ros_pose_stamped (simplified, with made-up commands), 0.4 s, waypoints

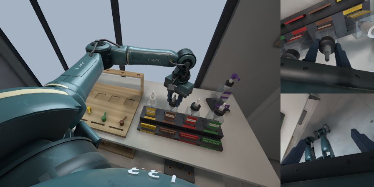R 339 -351 1151, 0 0 -100, -34 -94 0, 110. L 481 166 972, 0 0 -100, 17 99 0, 37. Base. Head 39 40. Camera 95 54 1337, 59 48 -65, 64 -77 0
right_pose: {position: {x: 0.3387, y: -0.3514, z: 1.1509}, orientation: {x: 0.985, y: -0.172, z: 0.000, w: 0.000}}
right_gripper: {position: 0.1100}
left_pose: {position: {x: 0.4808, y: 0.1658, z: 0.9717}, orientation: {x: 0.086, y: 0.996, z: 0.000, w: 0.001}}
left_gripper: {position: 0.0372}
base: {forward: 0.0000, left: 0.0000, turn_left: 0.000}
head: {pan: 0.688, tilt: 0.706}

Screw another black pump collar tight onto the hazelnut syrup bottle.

right_pose: {position: {x: 0.3387, y: -0.3513, z: 1.1509}, orientation: {x: 0.985, y: -0.172, z: 0.000, w: 0.001}}
left_pose: {position: {x: 0.4808, y: 0.1658, z: 0.9717}, orientation: {x: 0.094, y: 0.996, z: 0.000, w: 0.001}}
left_gripper: {position: 0.0519}
